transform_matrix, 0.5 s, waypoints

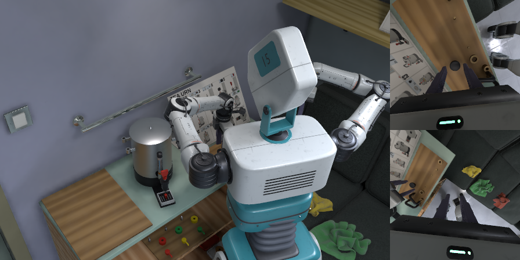R 370 -241 288, 0 0 -100, -61 -79 0, 32. L 509 13 67, 0 0 -100, -100 -8 0, 53. Base. Camera -824 520 1384, 73 -21 -65, -26 -97 1
right matrix: 0.793 -0.609 0.000 0.370 -0.609 -0.793 0.001 -0.241 0.000 -0.001 -1.000 0.288; gripper: 0.032
left matrix: 0.081 -0.997 -0.003 0.509 -0.997 -0.081 0.000 0.013 -0.001 0.003 -1.000 0.067; gripper: 0.053
base: 0.000 0.000 0.000

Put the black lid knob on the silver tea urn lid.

right matrix: 0.793 -0.609 0.000 0.370 -0.609 -0.793 0.001 -0.241 -0.001 -0.001 -1.000 0.289
left matrix: 0.124 -0.992 -0.003 0.509 -0.992 -0.124 0.000 0.013 -0.001 0.003 -1.000 0.058
